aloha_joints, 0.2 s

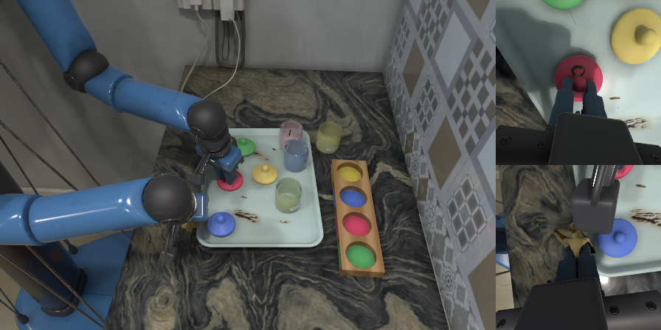R joints -7 0 102 28 -100 -82, 426 -70 75, -4 47 -88, 100 8 0, 7. L joints -25 11 86 -12 -95 83, 487 73 34, 11 18 -98, 86 -51 0, 16. Torso joints 799. Base. Camera 588 -517 752, -6 66 -75, 100 8 -1
[-0.445, 0.189, 1.495, -0.210, -1.661, 1.454, 0.17, -0.118, 0.004, 1.784, 0.495, -1.746, -1.440, 0.07, 0.799, 0.000, 0.000, 0.000]

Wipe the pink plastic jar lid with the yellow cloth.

[-0.438, 0.156, 1.544, -0.200, -1.633, 1.241, 0.00, -0.118, 0.003, 1.785, 0.495, -1.746, -1.439, 0.08, 0.799, 0.000, 0.000, 0.000]
